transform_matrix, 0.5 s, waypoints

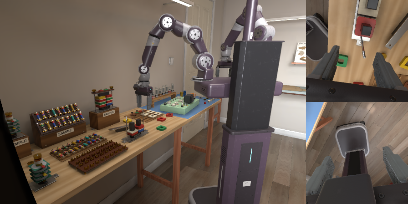R 334 -102 303, 0 0 -100, 0 -100 0, 94. L 79 534 178, -1 1 -100, 72 69 0, 64. Base. Camera -1019 647 498, 96 -15 -26, -15 -99 0
right matrix: 1.000 0.000 -0.001 0.334 0.000 -1.000 -0.003 -0.102 -0.001 0.003 -1.000 0.303; gripper: 0.094
left matrix: -0.694 0.720 -0.006 0.079 0.720 0.694 0.008 0.534 0.009 0.001 -1.000 0.178; gripper: 0.064
base: 0.000 0.000 0.000

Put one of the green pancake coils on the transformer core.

right matrix: 1.000 0.000 -0.001 0.335 0.000 -1.000 -0.001 -0.102 -0.001 0.001 -1.000 0.303
left matrix: -0.664 0.748 -0.004 0.123 0.748 0.664 -0.002 0.432 0.002 -0.004 -1.000 0.164
